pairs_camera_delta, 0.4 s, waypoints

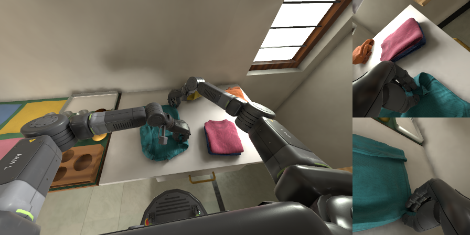R -16 -78 759, -7 62 79, -91 -36 20, 14, tips 15 29 125, 21 57 126, 4 58 126, -13 59 122, -28 61 109. L 23 112 594, -1 64 77, -98 13 -12, 11, tips 15 -34 125, 21 -59 126, 4 -62 125, -12 -62 121, -28 -60 109. Base. Head -8 48. Camera 1381, 0 -64 -77

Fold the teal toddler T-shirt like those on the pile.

R: position x=-4 y=+2 z=+4 rotation rx=+0.4 ry=-0.5 rz=+0.4 grip=-14 thumb thumb_x=+0 thumb_y=+11 thumb_z=-1 index index_x=+0 index_y=-10 index_z=-1 middle middle_x=+0 middle_y=-10 middle_z=+0 ring ring_x=+0 ring_y=-8 ring_z=+0 little little_x=+0 little_y=-8 little_z=+0 | L: position x=+1 y=+0 z=+0 grip=-11 thumb thumb_x=+0 thumb_y=-8 thumb_z=+0 index index_x=+0 index_y=+9 index_z=+0 middle middle_x=+0 middle_y=+7 middle_z=+0 ring ring_x=+0 ring_y=+6 ring_z=+0 little little_x=+0 little_y=+8 little_z=+0 | base forward=+0 left=+0 turn_left=+0.0
